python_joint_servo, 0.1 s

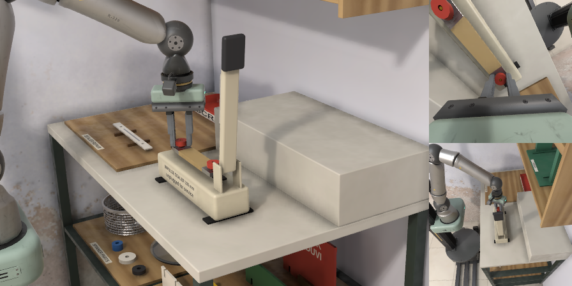R joints -25 13 -42 110 10 60 99, 462 -92 98, 0 0 -100, -87 50 0, 24. Torso joints 392. Base. Camera -122 -1436 645, 41 84 -36, 89 -46 -4
arm.servo_j([-0.432, 0.220, -0.735, 1.928, 0.169, 1.056, 1.721])
arm.gripper.move(0.024)
torso.move(0.392)
base.move(0.000, 0.000, 0.000)

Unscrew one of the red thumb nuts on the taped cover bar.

arm.servo_j([-0.359, 0.207, -0.649, 1.928, 0.143, 1.052, 1.239])
arm.gripper.move(0.014)
